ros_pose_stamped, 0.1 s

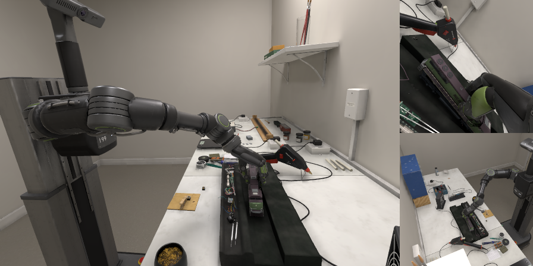R 635 -30 74, 2 -11 -99, 100 -1 2, 18, tips 16 33 113, 25 68 113, 7 67 114, -11 66 111, -28 75 99. Camera 566 -599 391, -16 95 -25, 99 15 -8
pose: {position: {x: 0.6347, y: -0.0301, z: 0.0744}, orientation: {x: 0.711, y: 0.700, z: -0.033, w: 0.048}}
gripper: {position: 0.0180}
thumb: {thumb_x: 0.0163, thumb_y: 0.0328, thumb_z: 0.1132}
index: {index_x: 0.0254, index_y: 0.0676, index_z: 0.1134}
middle: {middle_x: 0.0068, middle_y: 0.0666, middle_z: 0.1142}
ring: {ring_x: -0.0112, ring_y: 0.0659, ring_z: 0.1115}
little: {little_x: -0.0284, little_y: 0.0748, little_z: 0.0990}

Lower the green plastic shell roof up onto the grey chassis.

pose: {position: {x: 0.6344, y: -0.0299, z: 0.0907}, orientation: {x: 0.711, y: 0.700, z: -0.037, w: 0.050}}
gripper: {position: 0.0027}
thumb: {thumb_x: 0.0169, thumb_y: 0.0398, thumb_z: 0.1113}
index: {index_x: 0.0252, index_y: 0.0650, index_z: 0.1130}
middle: {middle_x: 0.0067, middle_y: 0.0638, middle_z: 0.1134}
ring: {ring_x: -0.0112, ring_y: 0.0646, ring_z: 0.1112}
little: {little_x: -0.0283, little_y: 0.0748, little_z: 0.0992}
